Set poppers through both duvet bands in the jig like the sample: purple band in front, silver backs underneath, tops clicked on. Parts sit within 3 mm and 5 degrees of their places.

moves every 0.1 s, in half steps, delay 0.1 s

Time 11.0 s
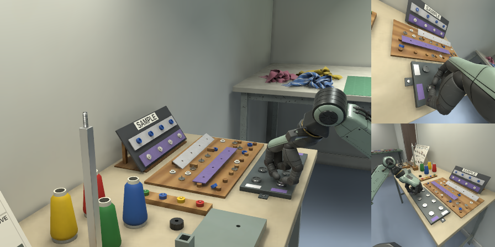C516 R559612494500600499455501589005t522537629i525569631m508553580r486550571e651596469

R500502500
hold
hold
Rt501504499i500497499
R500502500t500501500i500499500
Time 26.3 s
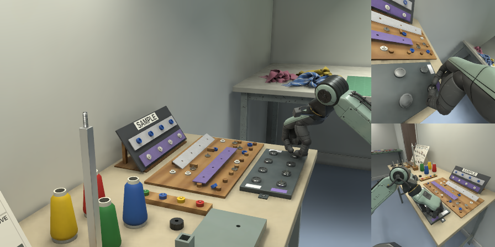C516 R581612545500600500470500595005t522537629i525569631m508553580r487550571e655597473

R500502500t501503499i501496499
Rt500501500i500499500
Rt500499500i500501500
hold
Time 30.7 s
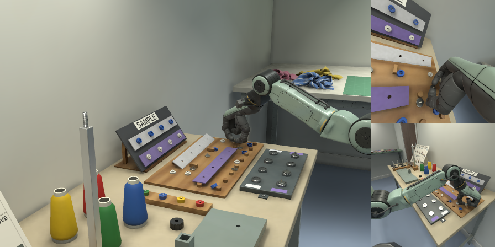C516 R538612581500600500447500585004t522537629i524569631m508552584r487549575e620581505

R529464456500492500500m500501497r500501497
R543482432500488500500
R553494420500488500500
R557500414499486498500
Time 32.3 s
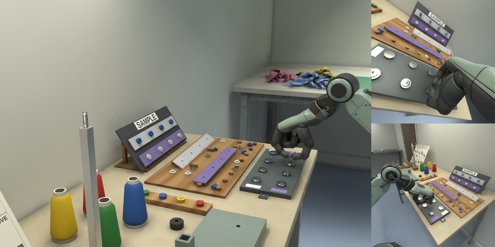C516 R573609528499600501424499564005t522537629i524569631m508553581r487550571e660597470

hold
hold
hold
R500504500
R503508501
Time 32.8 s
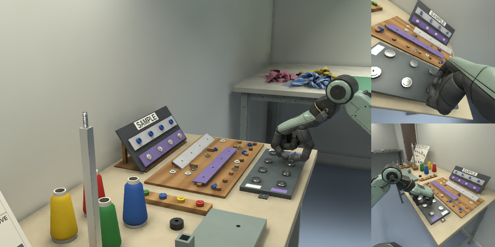C516 R573610528500600500424500564005t522537629i524569631m508553581r487550571e660597470

R503508501
R500506500
R500506500
R500506500
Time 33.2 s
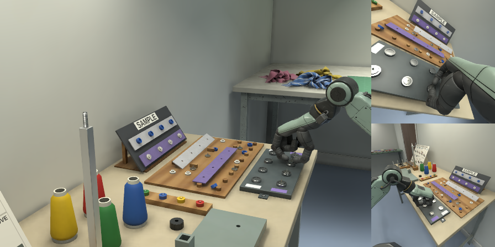C516 R573612528500600500423500564005t522537629i524569631m508553581r487550571e661597469

hold
hold
R500502500t501503499i501497499
R500504500t500501500i500499500
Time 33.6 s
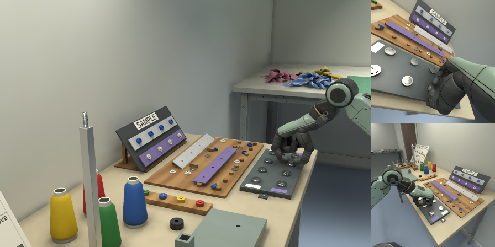C516 R573612528500600500424500564005t522537629i524569631m508553581r487550571e661597469

R500502500t500499500i500501500
hold
R500498500t500499500i500502500
R500492500t500498500
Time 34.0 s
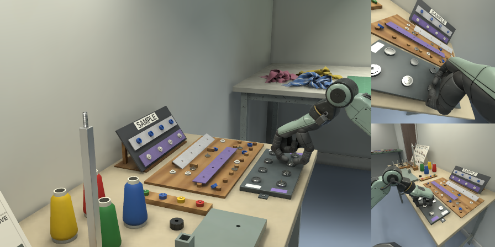C516 R573612528500600500424500564005t522536629i524569631m508553581r487550571e661597469

R497480499t500497500i499505500m500500501r500500501
R491472500t500494500i499509500m500500505r500499504
R471470501500496500500t500492500i498511500m500500507r500499506
R452476503498494501500t500491500i499511499m500500506r500499506
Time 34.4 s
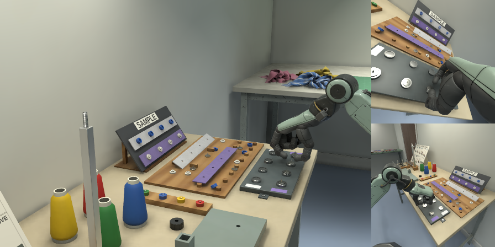C516 R572608528500600500423500564014t522531629i523576631m508553584r487549574e656597472

R432486504498490501500t500493500i499509499m500500504
R417494505499488503500t500497500r500500502
R408498505497486504500t500500499r500500501
R405500504497484504500t500502499r500500501
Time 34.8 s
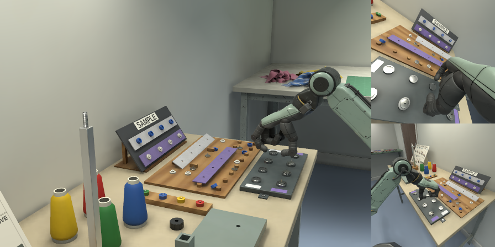C516 R556605529499600499418500558027t522524629i522587630m508553589r487548579e643595480

R401500505497484504500
R403498505497484504500t500501500m500500501
R410498504497486504500
R417500505498488505500
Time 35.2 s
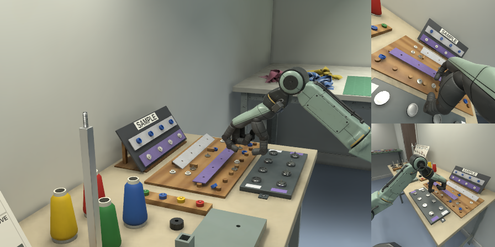C516 R537605530498600497413500549025t522526628i522587630m508553589r487548580e632591485

R432504504498490505500
R447510503499492503500
R467514502
R483518502499498503500
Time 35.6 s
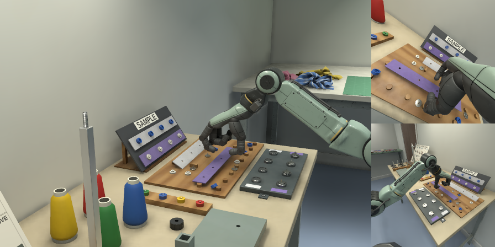C516 R521606530497600495409500541025t522526628i522587630m508553590r487548580e621586489

R494512501
R500504500501500502500
hold
hold
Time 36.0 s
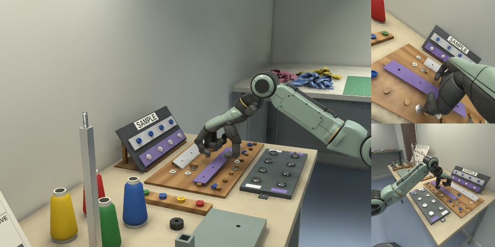C516 R519609530496600495409499540025t522526628i522587630m508553590r487548580e621586490

hold
R499508503
R499518503
R499522503
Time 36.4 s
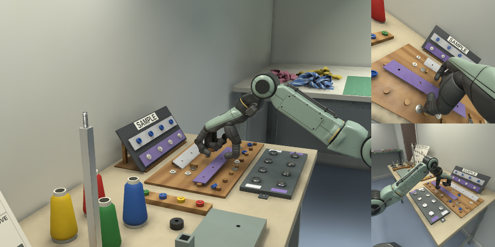C516 R519609531496600495409498541025t522526628i522587630m508553590r487548580e621586489

R499518503
R500514500
R502508499
R500504500
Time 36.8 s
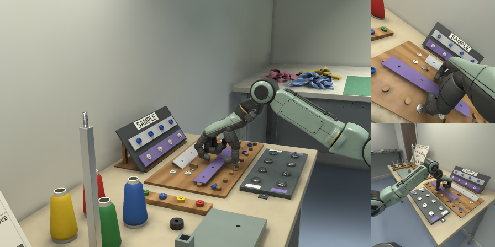C516 R519613531496600495409499541025t522526628i522587630m508553590r487548580e622587489

hold
R500500500
hold
Rt500501500i500499500
Rt500505500i500495500
hold
